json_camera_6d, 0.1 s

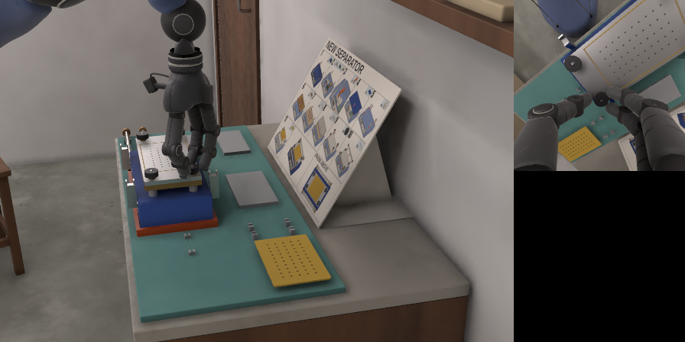R -122 -16 1308, 1 91 41, 45 -37 81, 24, tips 0 -24 176, 15 22 178, -15 22 178. Base. Camera 650, -2 -91 -41
{"arm": {"position": [-0.122, -0.016, 1.308], "rotation": [-0.893, -0.173, 0.415, 0.449, -0.367, 0.815], "gripper": 0.024, "thumb": [0.000, -0.024, 0.176], "index": [0.015, 0.022, 0.178], "middle": [-0.015, 0.022, 0.178]}, "base": [0.000, 0.000, 0.000]}

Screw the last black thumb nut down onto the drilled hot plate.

{"arm": {"position": [-0.121, -0.016, 1.308], "rotation": [-0.999, 0.002, 0.043, 0.038, -0.407, 0.913], "gripper": 0.024, "thumb": [0.000, -0.024, 0.176], "index": [0.015, 0.023, 0.178], "middle": [-0.015, 0.022, 0.178]}, "base": [0.000, 0.000, 0.000]}
